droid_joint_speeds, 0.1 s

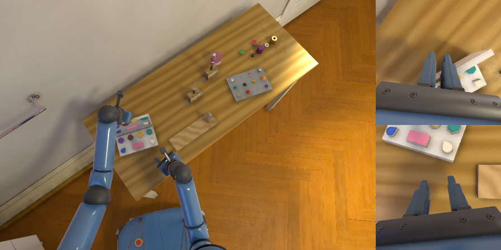R joints -3 -8 123 19 -82 151, 480 -120 842, 50 35 -79, 57 -82 0, 34. L joints -18 43 65 5 -88 165, 702 -8 893, 29 -19 -94, -56 -83 0, 14. Torso joints 619. Base. Camera 254 -191 2089, 27 -6 -96, -21 -98 1

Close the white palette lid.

[0.00, 0.00, 0.00, 0.00, 0.00, 0.00, 0.64, -0.05, -0.38, 0.75, 0.03, -0.24, 0.09, 0.85, 0.000, 0.000, 0.000, 0.00]
